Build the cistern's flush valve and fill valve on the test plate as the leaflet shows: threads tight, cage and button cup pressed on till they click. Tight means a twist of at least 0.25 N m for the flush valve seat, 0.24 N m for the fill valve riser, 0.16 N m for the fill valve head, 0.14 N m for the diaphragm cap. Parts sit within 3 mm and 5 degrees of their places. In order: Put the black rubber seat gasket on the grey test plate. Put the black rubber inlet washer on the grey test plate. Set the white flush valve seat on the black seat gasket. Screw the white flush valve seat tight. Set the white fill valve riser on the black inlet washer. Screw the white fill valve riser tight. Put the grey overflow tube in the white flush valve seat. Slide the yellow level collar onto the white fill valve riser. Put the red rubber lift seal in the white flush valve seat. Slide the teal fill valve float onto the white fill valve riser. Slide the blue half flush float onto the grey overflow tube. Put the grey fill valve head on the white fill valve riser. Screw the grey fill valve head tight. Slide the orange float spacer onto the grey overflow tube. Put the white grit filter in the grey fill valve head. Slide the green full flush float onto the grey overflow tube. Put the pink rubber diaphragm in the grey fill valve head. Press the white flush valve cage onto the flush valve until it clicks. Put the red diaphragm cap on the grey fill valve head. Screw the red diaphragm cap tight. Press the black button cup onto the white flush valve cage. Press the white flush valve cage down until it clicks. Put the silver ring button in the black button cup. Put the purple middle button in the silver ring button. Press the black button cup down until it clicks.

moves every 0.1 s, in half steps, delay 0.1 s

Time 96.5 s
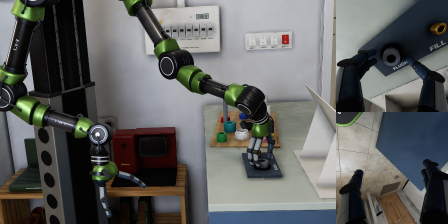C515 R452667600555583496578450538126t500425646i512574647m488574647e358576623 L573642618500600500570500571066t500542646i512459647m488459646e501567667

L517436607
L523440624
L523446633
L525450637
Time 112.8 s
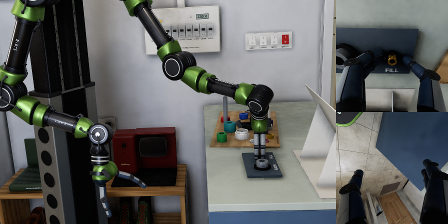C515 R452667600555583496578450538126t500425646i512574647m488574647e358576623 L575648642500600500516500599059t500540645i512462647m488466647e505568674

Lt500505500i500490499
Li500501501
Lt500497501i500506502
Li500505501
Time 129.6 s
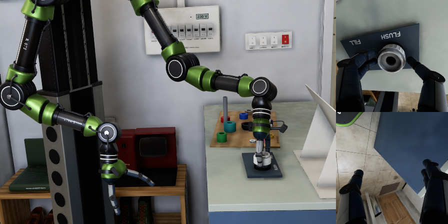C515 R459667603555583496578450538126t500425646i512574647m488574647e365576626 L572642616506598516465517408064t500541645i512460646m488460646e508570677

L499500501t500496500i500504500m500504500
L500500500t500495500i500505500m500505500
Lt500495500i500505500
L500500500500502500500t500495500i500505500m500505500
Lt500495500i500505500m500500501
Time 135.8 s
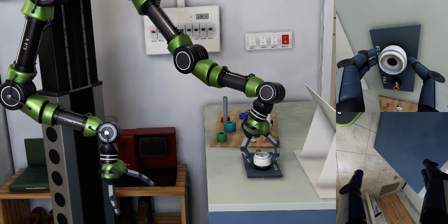C515 R459667603555583496578450538126t500425646i512574647m488574647e365576626 L572643616518598499402518506064t500541645i512460646m488460646e516562670

L499498499499350501500
L497498500499352501500
L497498500499362501500
L497498500497380500500
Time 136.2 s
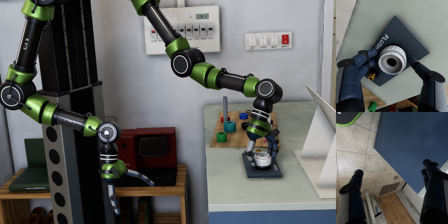C515 R459667603555583496578450538126t500425646i512574647m488574647e365576626 L573643616513598513428518433064t500541645i512460646m488460646e512567674

L497498500497418500500
L499498499497454500500
hold
hold
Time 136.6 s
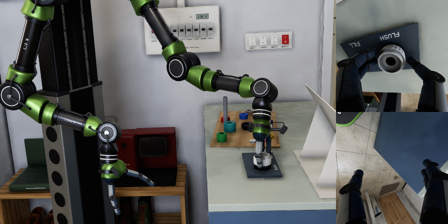C515 R459667603555583496578450538126t500425646i512574647m488574647e365576626 L572643616506599516463517409064t500541645i512460646m488460646e509569676

L499498501
hold
Lt500496500i500504500m500504500
Lt500495500i500505500m500505500
L499498504501502499500t500495500i500505500
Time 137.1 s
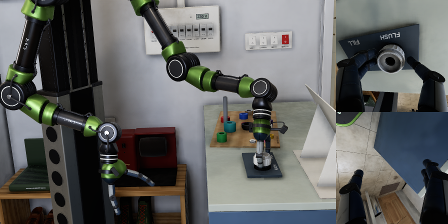C515 R459667603555583496578450538126t500425646i512574647m488574647e365576626 L572643616506599516465517408061t500540645i512461647m488462646e509569677

Lt500495500i500505500m500505500
Lt500495500i500505500m500499500
L499498501500502500500t500499500i500501500m500501500
L499498501500504500500t500495499i500503499m500504499
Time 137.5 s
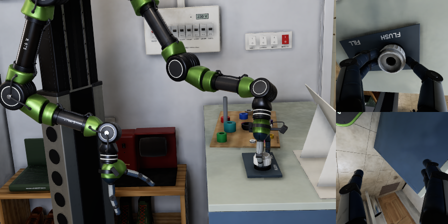C515 R459667603555583496578450538126t500425646i512574647m488574647e365576626 L572643616507598516464518408055t500537645i512465647m488464647e509569677

L499498501500510500500t500490498i500508499m500509499
L497498503500522500500t500486497i500511498m500511498
L497498503500546500500m500510499
L497498503500576500500t500486497i500511498m500510498
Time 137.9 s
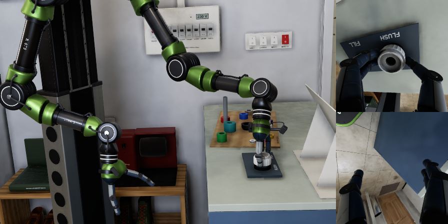C515 R459667603555583496578450538126t500425646i512574647m488574647e365576626 L572643616508598516455518413052t500535645i512466646m488465646e509569676

L496498504500606500500m500510499
L497498506500630500500
L497498506500644500500t500486498
L497498506501650501500
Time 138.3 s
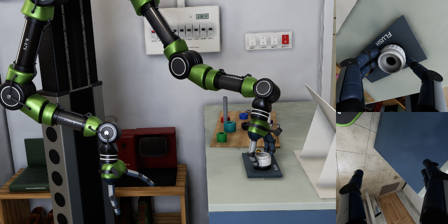C515 R459667603555583496578450538126t500425646i512574647m488574647e365576626 L572643616517598508412518456052t500536645i512466646m488466646e513565673

L499498507501652501500
L500498506501652501500
L500498506501654501500
L500498506503654500500
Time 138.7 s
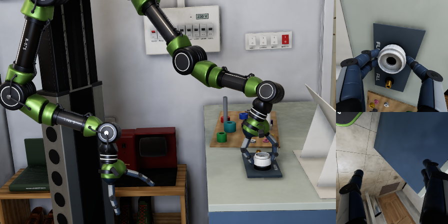C515 R459667603555583496578450538126t500425646i512574647m488574647e365576626 L572643616518598495405518525052t500536645i512467646m488466646e516561668

L503498506503654500500
L503498506501654499500
L504498504501654499500
L504498504501654499500
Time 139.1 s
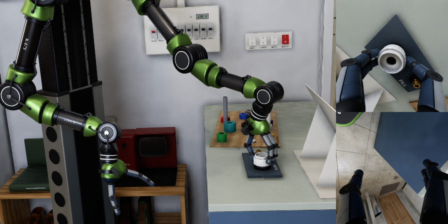C515 R459667603555583496578450538126t500425646i512574647m488574647e365576626 L572643617508598484454518587052t500536645i512467646m488466647e514561667

L506498503501654499500
L504498501501654496500
L506498500501654496500
L504498499500654497500
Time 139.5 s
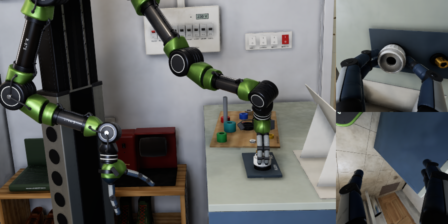C515 R459667603555583496578450538126t500425646i512574647m488574647e365576626 L572643617492598484542518589052t500536645i512467646m488466647e509565669

L504498499500654497500
L503498497500654497500
L501498496499654496500
L501498496497652497500
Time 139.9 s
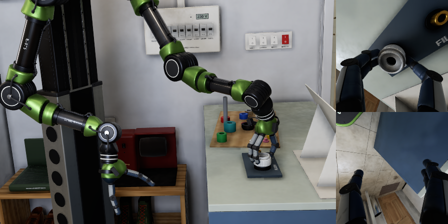C515 R460667603555583496578450538126t500425646i512574647m488574647e365576626 L573643617482598496594518529052t500536645i512467646m488466647e505570673

L500498497497640497500
L500498497497622497500
L500498497497584497500
hold
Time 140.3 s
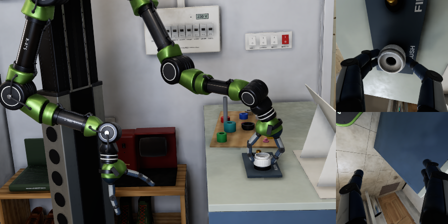C515 R460667603555583496578450538126t500425646i512574647m488574647e365576626 L573644616484598507591518463052t500536645i512467646m488466647e503572677

hold
hold
hold
hold
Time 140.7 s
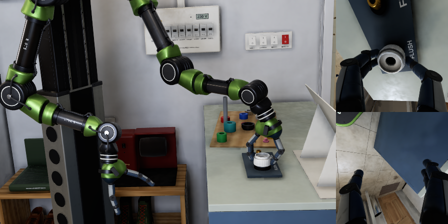C515 R459667603555583496578450538126t500425646i512574647m488574647e365576626 L573644616485599508588517455052t500535645i512466646m488466647e503573678

Lt500490498i500508499m500508499
L497498500500496500500t500497500i500503500m500503500
L497498500500486500500t500501500i500499500m500499500
L499498501500472500500t500502500i500498500m500498500
L499498501500444500500t500503500i500497500m500497500
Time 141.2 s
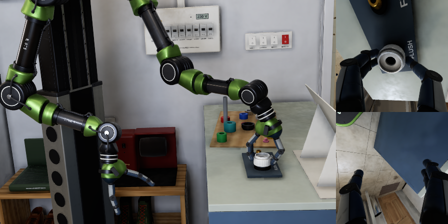C515 R459667603555583496578450538126t500425646i512574647m488574647e365576626 L573643616484599506591517463056t500537645i512464647m488464647e503572677

L499498504500414500500t500504500i500496500m500496500
L499498504500386500500t500504500i500496500
L499498504500366500500
L499498504500356500500
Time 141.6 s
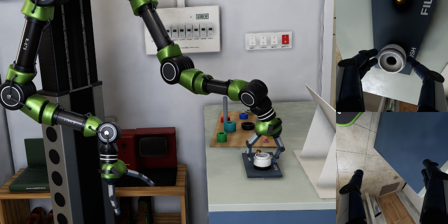C515 R459667603555583496578450538126t500425646i512574647m488574647e365576626 L572643616482598498598518511063t500541645i512460647m488461647e504571675

L500498506501350499500
L501498504501348499500
L499498504501348499500
L499498504503350500500
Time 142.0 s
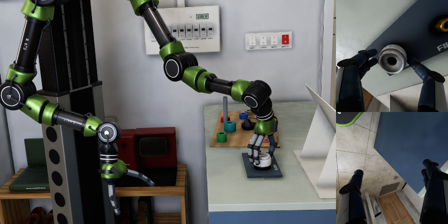C515 R459667603555583496578450538126t500425646i512574647m488574647e365576626 L572644616489598485559519579064t500541645i512460647m488460647e508567670

L499498504503350500500
L497498506503350500500
L496498504503350500500
L496496504501350501500
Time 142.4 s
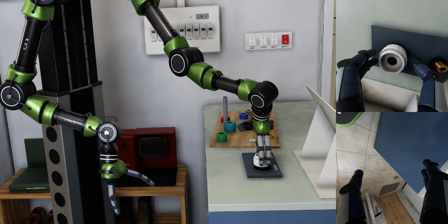C515 R459667603555583496578450538126t500425646i512574647m488574647e365576626 L572644616504598482483519597064t500541645i512460647m488460647e513562667

L494496503501350501500
L496496501500348503500
L496498501500348503500
L496498501500348503500
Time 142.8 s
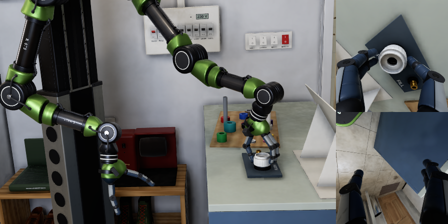C515 R459667603555583496578450538126t500425646i512574647m488574647e365576626 L572644616516598490418519553064t500541645i512460647m488460647e516560667

L496498501500350503500
L497498500500350503500
L497498500499350501500
L499498499499348501500
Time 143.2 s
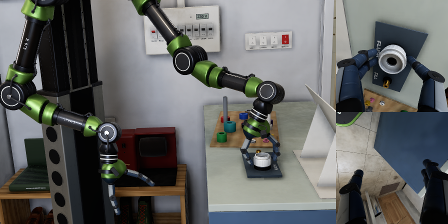C515 R459667603555583496578450538126t500425646i512574647m488574647e365576626 L573643616518598505405519477064t500541645i512460647m488460647e515563671

L497498500499350501500
L497498500499362501500
L497498500497382500500
L497498500497418500500
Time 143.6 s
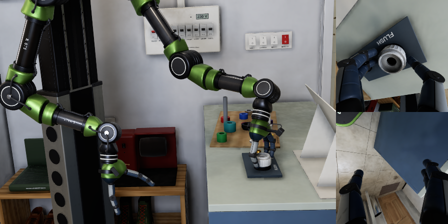C515 R459667603555583496578450538126t500425646i512574647m488574647e365576626 L572644616510598516447518417064t500541645i512460647m488460647e510568675

L500498500497454500500
L499498501
hold
hold
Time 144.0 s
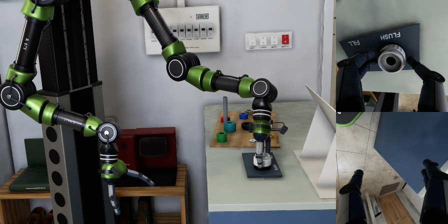C515 R459667603555583496578450538126t500425646i512574647m488574647e365576626 L572643616506598516464517408064t500541645i512460647m488460647e509569677

hold
L497500500t500496500i500504500m500504500
Lt500495500i500505500m500505500
Lt500495500i500505500
L499498501500502500500t500495500i500505500m500505500
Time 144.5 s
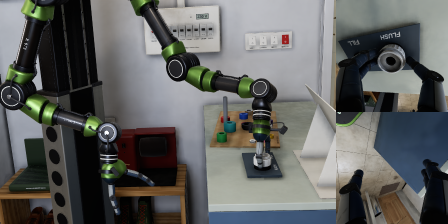C515 R459667603555583496578450538126t500425646i512574647m488574647e365576626 L572644616506598516465517408056t500537645i512464647m488464647e509569677

L499498501t500495500i500505500m500501500
L499498501500504500500t500498500i500502500m500502500
L499498501500510500500t500493499i500505499m500506499
L499498501499522499500t500488497i500509498m500510498
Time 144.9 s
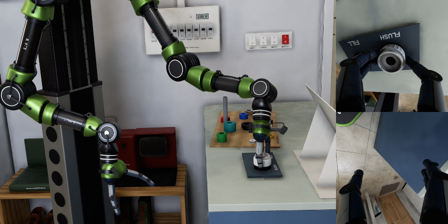C515 R459667603555583496578450538126t500425646i512574647m488574647e365576626 L572644616507598516462517409054t500536645i512465647m488465647e509569676

L497498503500546500500t500487497i500510498m500511498
L497498503501576499500t500486497i500511498m500512498
L497498503501606499500
L496498504500630500500
